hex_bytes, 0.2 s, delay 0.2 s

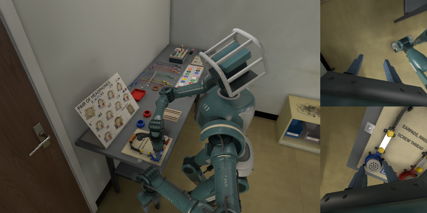R -23 905 720, 0 100 0, -31 0 95, 50. L -40 884 429, -1 100 0, 74 1 67, 57. Base. Camera 950, 0 62 78, 100 0 0

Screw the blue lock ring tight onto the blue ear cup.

8098A572E8007FE74D8BB8008008008008008007B7800800800
